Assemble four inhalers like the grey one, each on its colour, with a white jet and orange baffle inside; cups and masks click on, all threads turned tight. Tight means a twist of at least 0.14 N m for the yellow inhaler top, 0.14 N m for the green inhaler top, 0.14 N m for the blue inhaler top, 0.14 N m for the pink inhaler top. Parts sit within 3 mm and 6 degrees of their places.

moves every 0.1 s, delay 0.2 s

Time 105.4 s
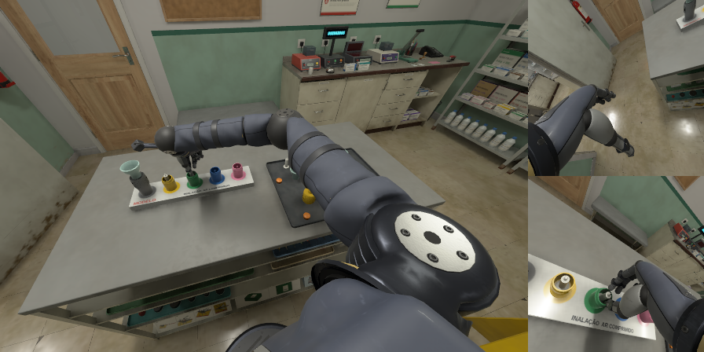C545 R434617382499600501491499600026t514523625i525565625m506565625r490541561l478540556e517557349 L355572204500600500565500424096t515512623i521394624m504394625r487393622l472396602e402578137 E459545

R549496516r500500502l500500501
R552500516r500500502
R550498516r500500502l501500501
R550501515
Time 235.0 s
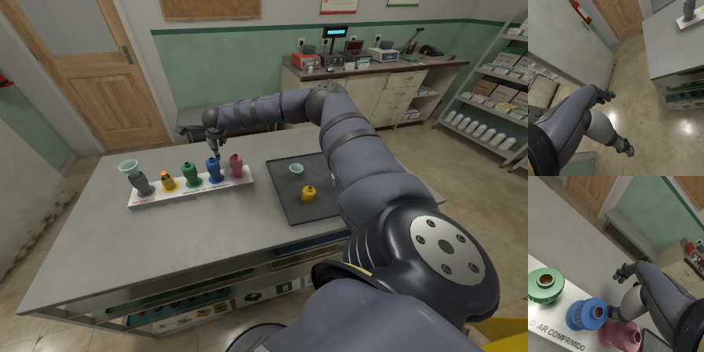C545 R453615396500600500465500594059t507513624i524587625m506587626r490540566l479540559e537546351 L355571204500600500565500424096t515512623i521394624m504394625r487393622l472396602e401577137 E459545

R488501484500493500500t506492500e495498500
R484501488500493500500t508496500e491496499
R481501494500493500500t509501500
R481500501500493500500t508504501
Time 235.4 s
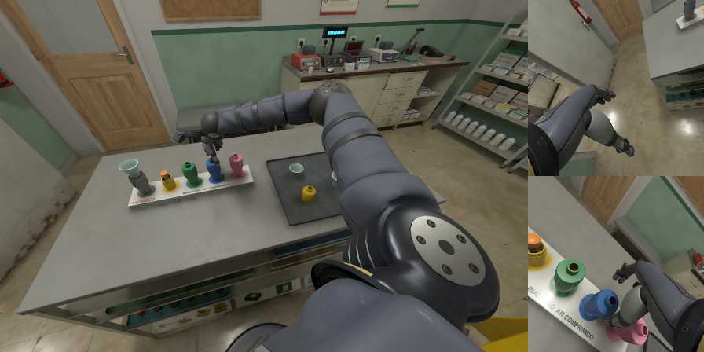C545 R448615390500600500454500589073t509499623i524587625m506587626r490540566l479540559e536545351 L355571204500600500565500424096t515512623i521394624m504394625r487393622l472396602e401578137 E459545

R483500508500493500500t507506501
R487500513500493500500t503508501
R493501517500493500500t500509500
R501501518500493500500t497510500 L501500502
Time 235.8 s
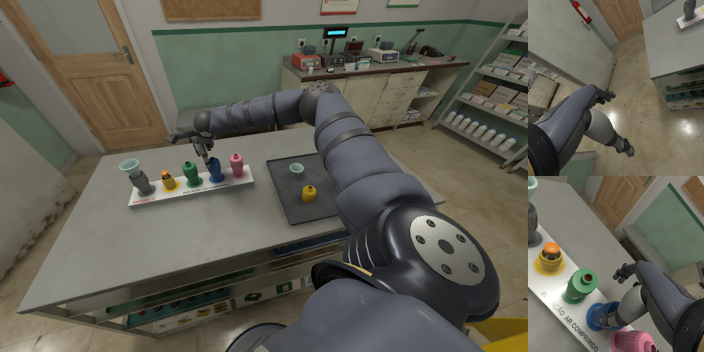C545 R441615391500600500445500583073t521499624i524587625m506587626r490540566l479540559e531546351 L355571204500600500565500424096t515512623i521394624m504394625r487393622l472396602e401577138 E459545

R508501518500493500500t493509500
R515502515500493500500t490505500
R520502510500493500500t488500500
R522502502500492499500t487493500 L502498501
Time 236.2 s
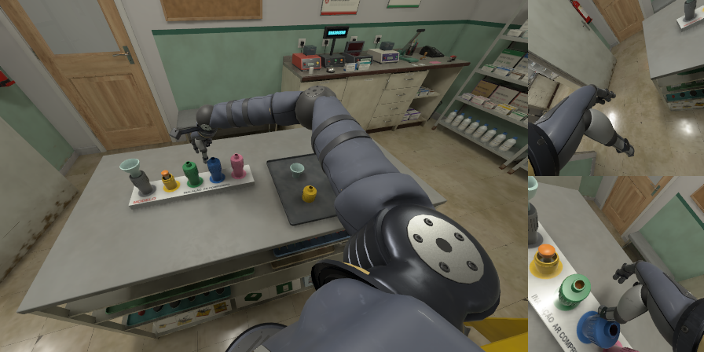C545 R442615397499600500437500577056t523516624i524587625m506587626r490540566l479540559e532548351 L355571204500600500565500424096t515512623i521394624m504394625r487393622l472396602e402577137 E459545

R520502494500492499500t490487501
R516502496500492500500t492481501
R511501506500492500500t497479500 L501500497
R510500502500493500500t501484499e510501500
